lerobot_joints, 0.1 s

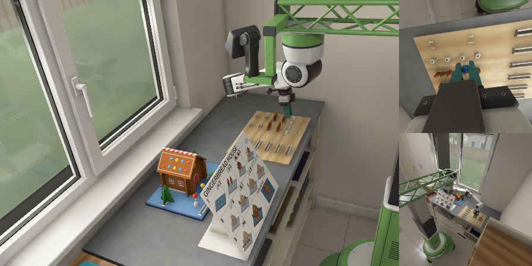R joints 14 67 101 90 -75 -76 70, 488 -420 105, -15 -1 -99, -6 100 -1, 18. Torso joints 599. Base. Camera 38 1234 1052, 45 -73 -52, -88 -46 -11
{"j1.pos": 14.3, "j2.pos": 67.3, "j3.pos": 100.9, "j4.pos": 89.7, "j5.pos": -75.0, "j6.pos": -76.5, "j7.pos": 69.9, "grip.pos": 20, "t1.pos": 599.2, "forward.pos": 0.0, "left.pos": 0.0, "turn_left.pos": 0.0}

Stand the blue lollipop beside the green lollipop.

{"j1.pos": 6.4, "j2.pos": 66.9, "j3.pos": 102.6, "j4.pos": 96.2, "j5.pos": -73.4, "j6.pos": -76.8, "j7.pos": 62.3, "grip.pos": 0, "t1.pos": 599.6, "forward.pos": 0.1, "left.pos": 0.0, "turn_left.pos": 0.0}
